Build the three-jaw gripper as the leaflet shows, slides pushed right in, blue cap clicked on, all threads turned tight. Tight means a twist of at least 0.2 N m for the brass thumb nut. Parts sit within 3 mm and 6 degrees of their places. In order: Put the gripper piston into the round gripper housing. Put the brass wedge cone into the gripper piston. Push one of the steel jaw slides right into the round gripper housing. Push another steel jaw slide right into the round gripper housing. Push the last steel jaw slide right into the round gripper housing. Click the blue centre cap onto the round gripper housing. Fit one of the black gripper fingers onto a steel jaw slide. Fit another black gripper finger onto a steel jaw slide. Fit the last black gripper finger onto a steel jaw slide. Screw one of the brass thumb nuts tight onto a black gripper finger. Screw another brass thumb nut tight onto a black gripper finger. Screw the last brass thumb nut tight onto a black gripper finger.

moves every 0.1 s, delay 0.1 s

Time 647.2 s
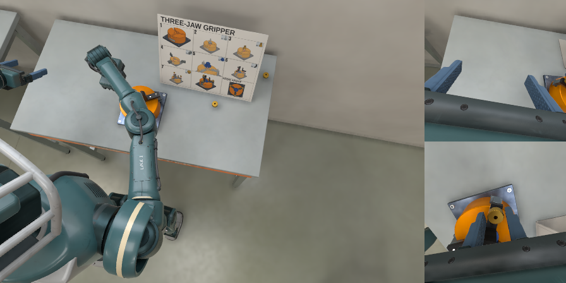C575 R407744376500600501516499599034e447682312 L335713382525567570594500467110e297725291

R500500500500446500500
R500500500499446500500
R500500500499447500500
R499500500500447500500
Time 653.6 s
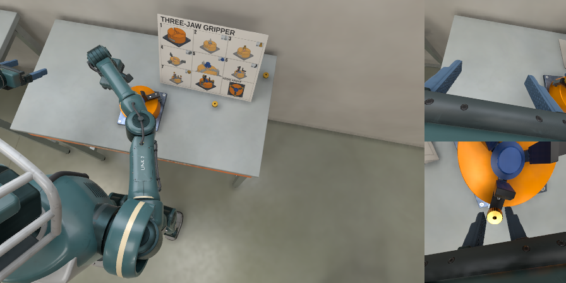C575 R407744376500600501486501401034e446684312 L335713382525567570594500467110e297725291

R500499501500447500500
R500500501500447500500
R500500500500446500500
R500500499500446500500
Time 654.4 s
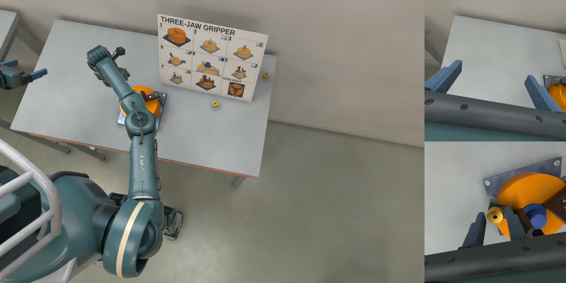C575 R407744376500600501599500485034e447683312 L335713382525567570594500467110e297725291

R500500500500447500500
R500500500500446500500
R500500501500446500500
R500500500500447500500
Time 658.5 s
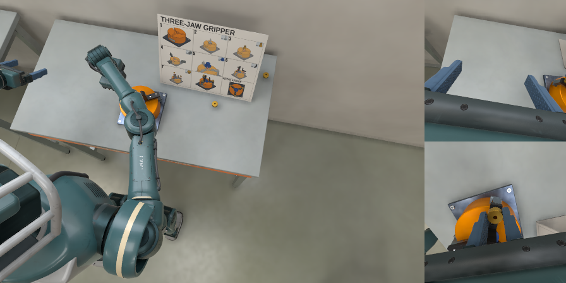C575 R407744376499600501536500593025e447682312 L335713382525567570594500467110e297725291

R500501500500554500500
R500501500500554500500
R500501499500554500500
R500501499500553500500
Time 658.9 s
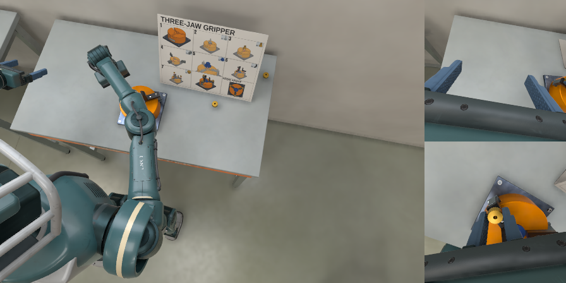C575 R407744376500600501591500540025e447683312 L335713382525567570594500467110e297725291

R500501500499553500500
R500501500499554500500
R500501500500554500500
R500501499500554500500
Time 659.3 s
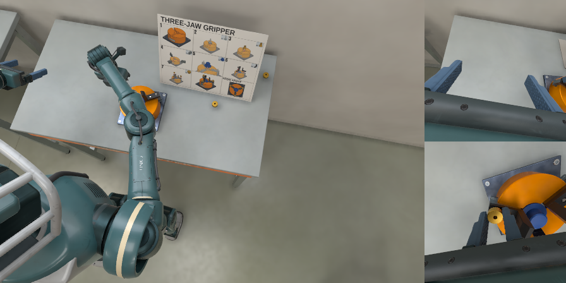C575 R407744376500600501593500464025e446683312 L335713382525567570594500467110e297725291

R500501499500553500500
R500501499500554500500e499505500
R500501500500554500500
R500501500500554500500
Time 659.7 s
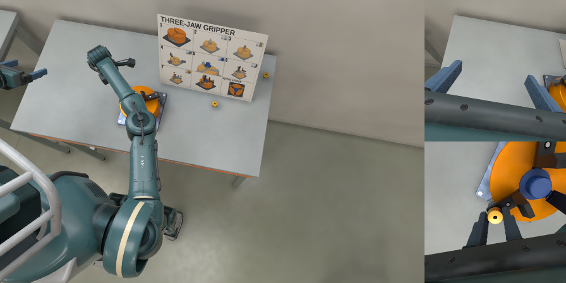C575 R407744376500600501542501409025e447684312 L335713382525567570594500467110e297725291

R500501500500554500500
R500501500500553500500
R500501500500554500500
R500501500500551500500
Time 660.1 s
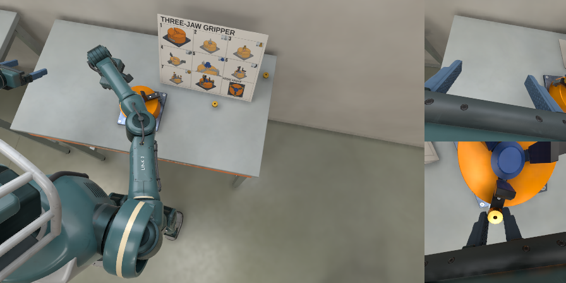C575 R407744376500600501466501406025e446684312 L335713382525567570594500467110e297725291

R500501500500532500500
R500501500500512500500
hold
hold
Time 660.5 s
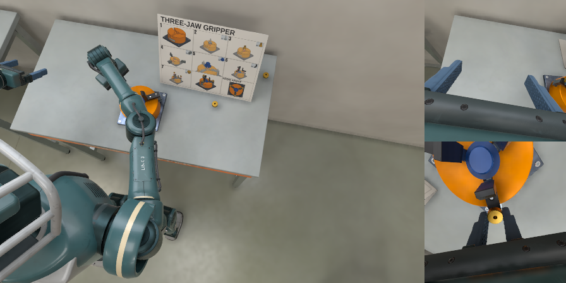C575 R407744376500600501433500426025e446685312 L335713382525567570594500467110e297725291

R500501500500500500510
R500501500500500500509
hold
hold
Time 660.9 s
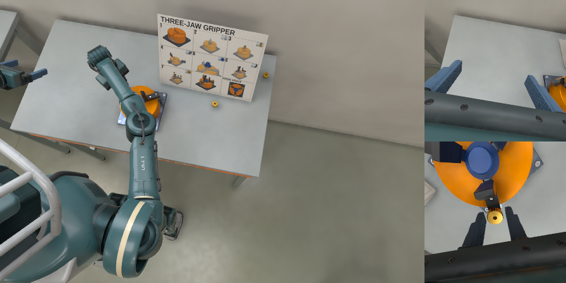C575 R407744376500600501432500426034e446685311 L335713382525567570594500467110e297725291

R500500500500496500500
R500500500500478500500
R500500500500459500500
R500499500500448500500
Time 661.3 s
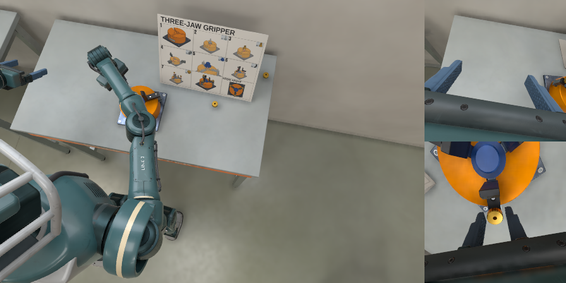C575 R407744376500600501449500414034e446685311 L335713382525567570594500467110e297725291

R500499500500446500500
R500500500500446500500
R500500500500447500500
R500500500500447500500
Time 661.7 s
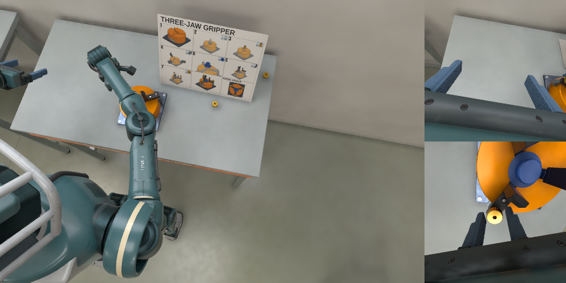C575 R407744376500600501524501403034e446684312 L335713382525567570594500467110e297725291

R500500500500446500500
R500500500500447500500
R500500500500446500500
R500500500500446500500
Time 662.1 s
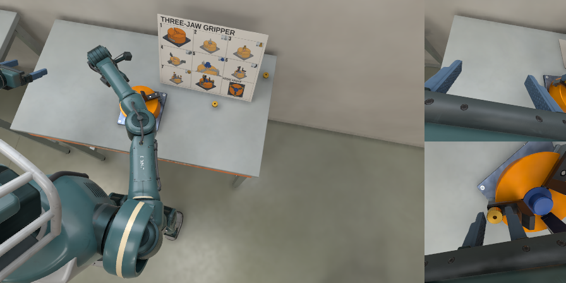C575 R407744376500600501585500448034e447683312 L335713382525567570594500467110e297725291

R500500500500446500500
R500500501500447500500
R500500501500447500500
R499500500500447500500
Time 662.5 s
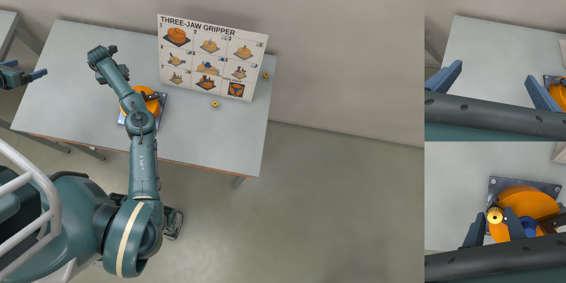C575 R407744376500600501597500523034e447683312 L335713382525567570594500467110e297725291

R500500500500446500500
R500500500500446500500
R500500500500446500500
R500500500500446500500
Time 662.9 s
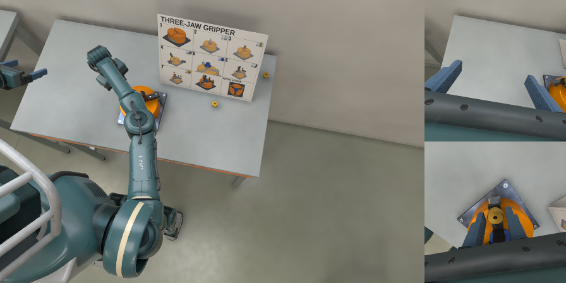C575 R406744376500600501552499585034e447682312 L335713382525567570594500467110e297725291

R500500500499447500500
R500500500499447500500
R500500500500446500500
R500500500500446500500
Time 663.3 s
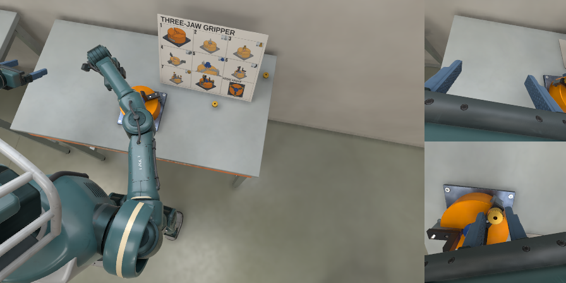C575 R406744376500600500477500597034e446682312 L335713382525567570594500467110e297725291

R500500500500447500500
R500500500500447500500
R501500500500447500500
R500499500500446500500
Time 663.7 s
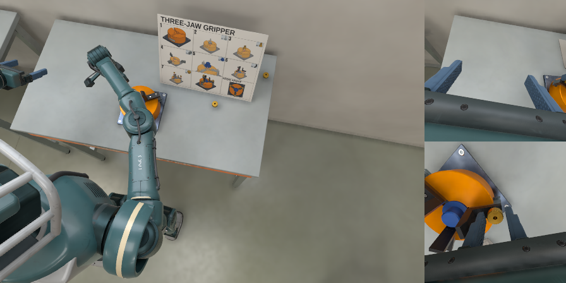C575 R407744376500600501415500553034e446681312 L335713382525567570594500467110e297725291

R500499500500446500500
R500500500500447500500
R500500500500450500500
R500500500500468500500
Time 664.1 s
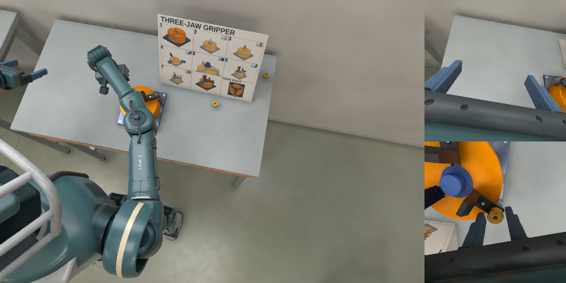C575 R407744376500600501402500479034e447681312 L335713382525567570594500467110e297725291

R500500500500488500500
hold
hold
R500500500500500500466
hold
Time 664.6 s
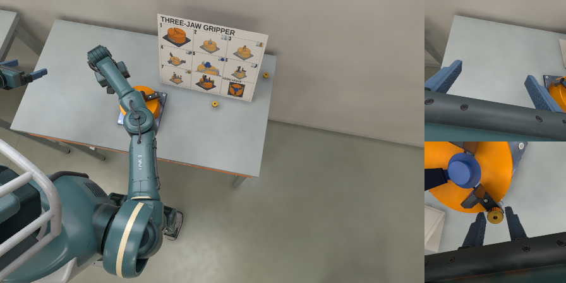C575 R407744376500600501408500461034e447681312 L335713382525567570594500467110e297725291

hold
hold
R500500500500504500500
R500500500500522500500
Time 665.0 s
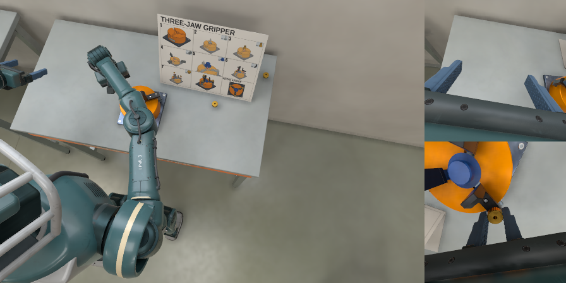C575 R407744376500600501408500461025e447681312 L335713382525567570594500467110e297725291

R500500500500543500500e498504500
R500500500500553500500
R500500500500555500500
R500501500500555500500
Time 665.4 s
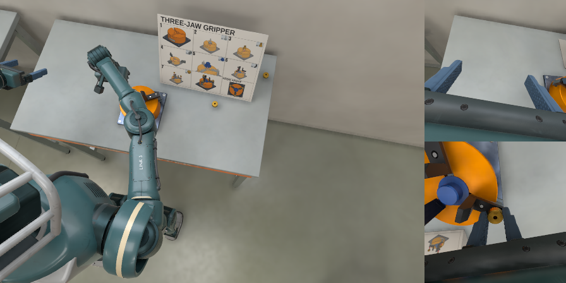C575 R407744376500600501402500520025e447682312 L335713382525567570594500467110e297725291

R500501500500555500500
R500501500500555500500
R500501500500555500500
R500501500500555500500
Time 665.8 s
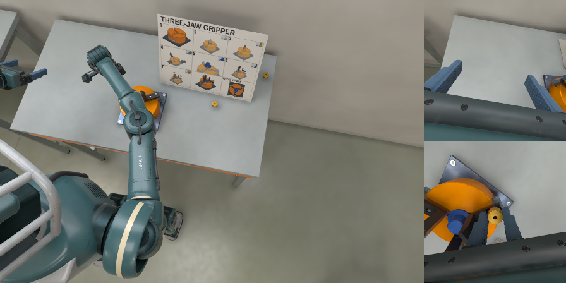C575 R407744376500600501446499584025e446682312 L335713382525567570594500467110e297725291

R500501500500555500500
R500501499500555500500
R500501499500556500500
R500501499500556500500
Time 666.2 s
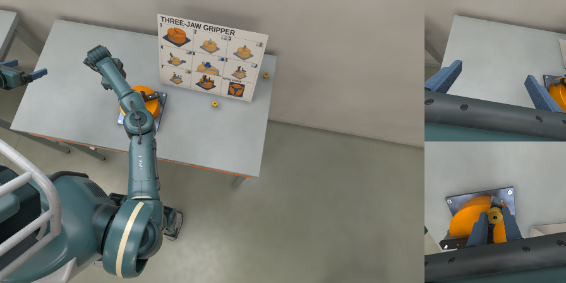C575 R407744376500600501523499597025e446682312 L335713382525567570594500467110e297725291

R500501500500555500500
R500501500500555500500
R500501500500555500500
R500501499500555500500
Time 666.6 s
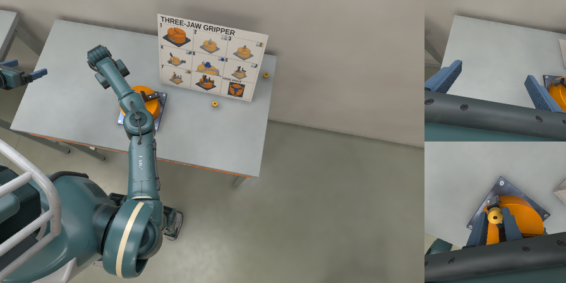C575 R407744376500600500586500551025e446682312 L335713382525567570594500467110e297725291

R500501499500556500500
R500501499500555500500
R500501499500555500500
R500501499500555500500e500505500
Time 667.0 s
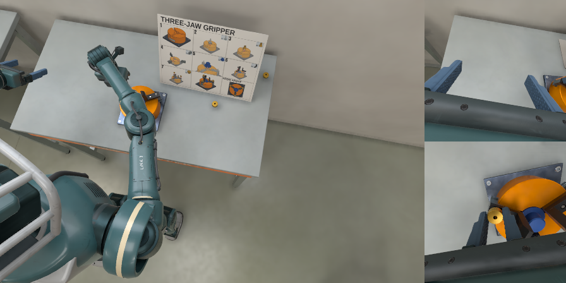C575 R407744376500600501596500474025e446683312 L335713382525567570594500467110e297725291

R500501499500555500500
R500501499500555500500
R500501499500556500500
R500501500499556500500
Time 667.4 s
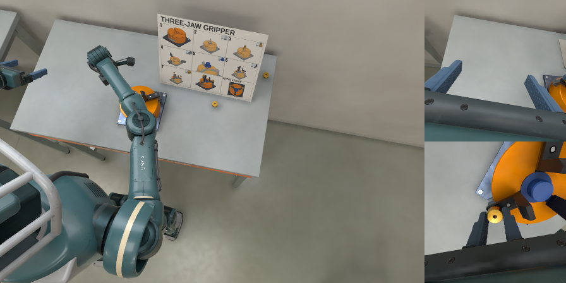C575 R406744376500600501549501413025e447684312 L335713382525567570594500467110e297725291

R501501500499553500500
R501501500500534500500
R501501499500514500500
hold
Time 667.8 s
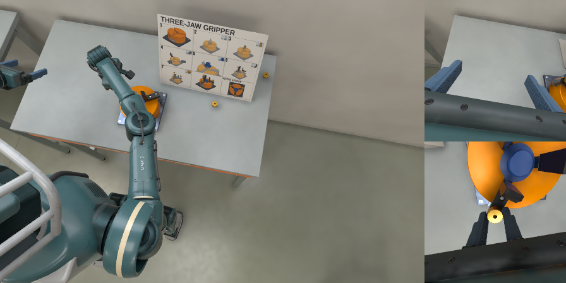C575 R406744376500600501492501400026e446684312 L335713382525567570594500467110e297725291

hold
R501501499499508500500
R501501499499514500500
R500500499500511500500
